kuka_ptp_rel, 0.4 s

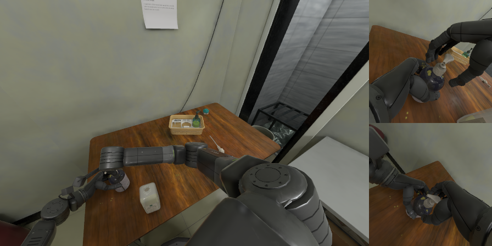R joints 51 18 -62 100 22 -87 56, 500 -21 132, 0 -1 -100, 99 11 0, 62, tips 15 9 124, 21 85 125, 4 86 125, -13 86 122, -27 87 110. L joints 36 20 -47 67 107 -42 -5, 500 -26 75, -34 -84 -42, -93 37 0, 62, tips 16 -8 124, 21 -84 125, 4 -86 125, -13 -88 122, -28 -83 110. Torso joints 321. Base. Head -42 38. Camera 68 -57 673, 57 -53 -63, -67 -74 2

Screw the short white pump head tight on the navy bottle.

R: PTP_REL {A1 3.65, A2 6.65, A3 -1.16, A4 -3.68, A5 23.28, A6 18.02, A7 -33.84}
R: GRIP(62.3)
L: PTP_REL {A1 -0.04, A2 -0.09, A3 0.05, A4 -0.21, A5 0.08, A6 -0.06, A7 -0.21}
L: GRIP(47.4)
